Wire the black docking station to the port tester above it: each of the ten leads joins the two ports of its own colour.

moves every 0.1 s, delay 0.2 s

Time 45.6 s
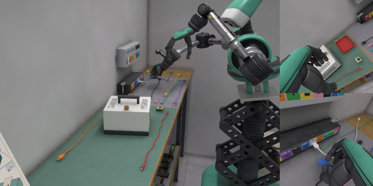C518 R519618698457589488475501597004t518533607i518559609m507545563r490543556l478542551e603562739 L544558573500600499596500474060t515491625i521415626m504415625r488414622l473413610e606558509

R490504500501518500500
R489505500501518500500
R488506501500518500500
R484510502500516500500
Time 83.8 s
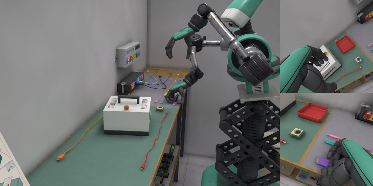C518 R548635624489589456403500525013t517527606i517567608m506543574r490540566l478539560e588564719 L544558573500600500596500473060t515491625i521415626m504415625r488414622l473413610e606558509

Rt499500500i500498500
R501503500t500503499i501496499m500500498r500501498l501500498
Rt500505498i501494498m500500497r500500497
R501502500t500506498i501494498m500500497l501500497
R501500500t500505499i501495499m500500497r500500497
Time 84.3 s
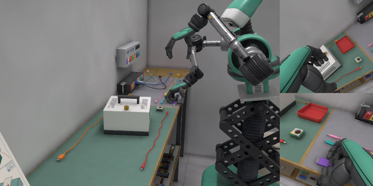C518 R548635624489589456403500525010t518529605i518564607m506543573r490541564l479539558e588564719 L544558573500600500596500474060t515491625i521415626m504415625r488414622l473413610e606558509

Rm500500497r500500497l501500497
Rm500500497
Rt500501500i500498500m500500497r500500497l500500498
Ri500499500m500500497l500501498
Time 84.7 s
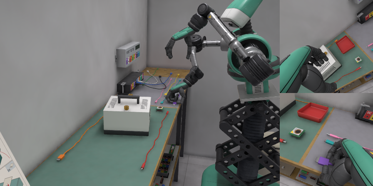C518 R548635624489589456403500525006t518531605i519562607m507544569r491540561l480539555e588564719 L544558573500600500596500474060t515491625i521415626m504415625r488414622l473413610e606558509

Rm500501498r499501499
Rr499502499l500501499
R500500500l500501500
hold
R500497500
R500494500
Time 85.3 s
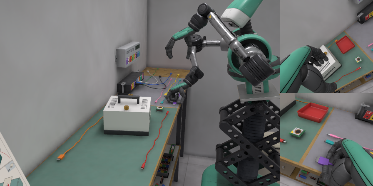C518 R548635624489589456403500525007t518532605i518562607m507544566r490542559l479541553e588564719 L544558573500600500596500473060t515491625i521415626m504415625r488414622l473413610e606558509

R500490500t500501500i500497499m500500501r500500501
R500489500
R500489500
R500492500
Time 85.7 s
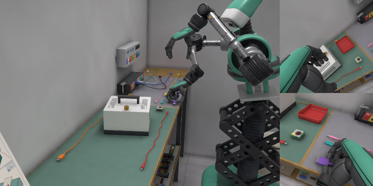C518 R548632624489589456403500525007t518531606i518562607m506544567r490542559l479541553e588562719 L544558573500600500596500473060t515491625i521415626m504415625r488414622l473413610e606558509

R500495500
hold
hold
hold
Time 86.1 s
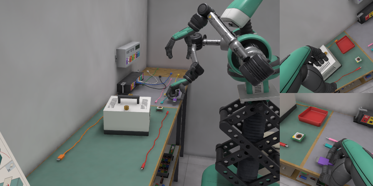C518 R548630624489589456403500525007t518531606i518562607m506544567r490542559l479541553e588561719 L544558573500600500596500473060t515491625i521415626m504415625r488414622l473413610e606558509

R502494500t500503499i501496499m500500499r500500499
R502487503500501500500l500500499
R497483515500506500500i501495498m500500498r500501498
R490484528500512500500t500504498m500500498
R484488540500516500500
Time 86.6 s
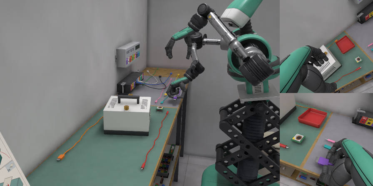C518 R548625627487589456404500528006t518531606i518562608m507544566r490542558l478541553e589558721 L544558573500600500596500473060t515491625i521415626m504415625r488414622l473413610e606558509

R480492546500518500500
R478495548500519500500
R477497546500519500500
R478497541500519500500
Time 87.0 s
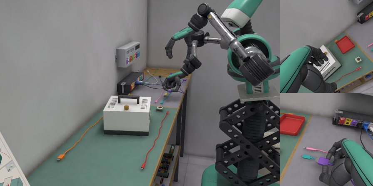C518 R540622645477589461414501551006t518532606i518562608m507544564r490542558l478541552e595556730 L544558573500600500596500473060t515491625i521415626m504415625r488414622l473413610e606558509

R480497536501519500500
R482498530501519500500
R482498525501519500500
R484498519501519499500e492498489
